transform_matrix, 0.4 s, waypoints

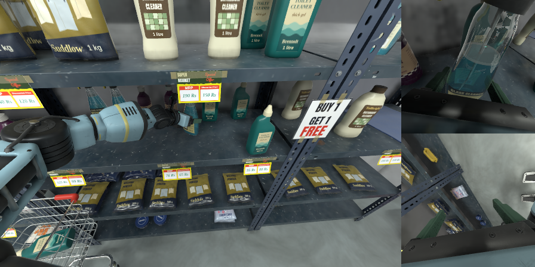R 272 -331 649, 49 20 -85, -87 9 -48, 110. L 774 164 973, 78 -41 -46, -46 -89 1, 81. Base. Head 10 39. Camera 175 15 1372, 77 14 -63, 17 -98 0
right matrix: 0.019 -0.870 0.492 0.272 -0.976 0.092 0.200 -0.331 -0.219 -0.484 -0.847 0.649; gripper: 0.110
left matrix: 0.414 -0.463 0.784 0.774 -0.205 -0.886 -0.415 0.164 0.887 0.011 -0.462 0.973; gripper: 0.081
base: 0.000 0.000 0.000
head: 0.175 0.681

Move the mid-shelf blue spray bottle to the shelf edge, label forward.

right matrix: 0.019 -0.870 0.492 0.272 -0.976 0.092 0.200 -0.332 -0.219 -0.484 -0.847 0.649
left matrix: 0.413 -0.463 0.784 0.774 -0.206 -0.886 -0.415 0.164 0.887 0.010 -0.461 0.984; gripper: 0.059
